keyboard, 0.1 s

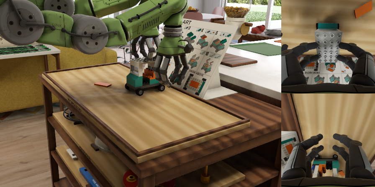R 103 301 975, 0 100 0, -83 0 -56, 26, tips 19 -21 147, 18 21 147, -18 20 146, -18 -21 147. L 22 265 1124, -2 100 2, -53 -3 85, 48, tips 19 32 133, 18 -32 131, -18 -32 131, -18 33 132. Base. Camera 404, 0 34 94, 100 -1 0

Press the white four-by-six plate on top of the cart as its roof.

R> x1 L> x15
